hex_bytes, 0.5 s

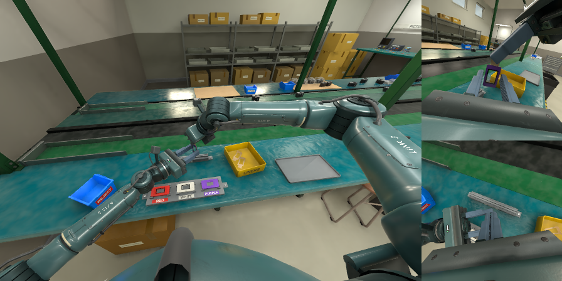R -64 350 417, -40 82 41, 72 0 70, 1. L -73 397 411, 71 -2 70, 70 1 -71, 37. Base. Head -10 40. Camera 534, 0 64 77, 100 0 0

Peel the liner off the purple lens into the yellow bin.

800800800800800800F9F800800800800800800B58800800800800800
